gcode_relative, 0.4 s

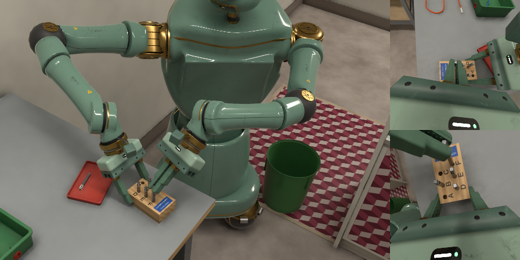R 613 -276 20, 35 39 -85, 73 -69 -1, 60. L 658 -231 85, 40 -61 -69, -84 -55 0, 5. Camera 1411 -258 934, -74 11 -66, 9 99 6

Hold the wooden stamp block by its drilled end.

T1 G91 G1 X0.0 Y0.0 Z0.0 A0.0 B0.0 C0.0 S49.9
T2 G91 G1 X0.8 Y-0.3 Z-9.1 A0.0 B0.0 C0.0 S0.4
